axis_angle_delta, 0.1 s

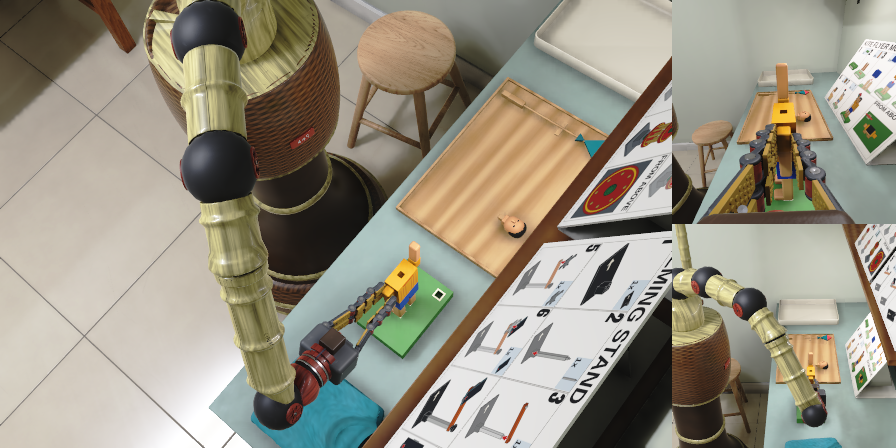R 605 -99 200, -22 92 -32, 97 23 -1, 17. Base. Camera 1010 -303 1541, -39 16 -91, 59 80 -12

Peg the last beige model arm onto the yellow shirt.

position: 0.0 0.0 0.0; gripper: 2.8
base: 0.0 0.0 0.0
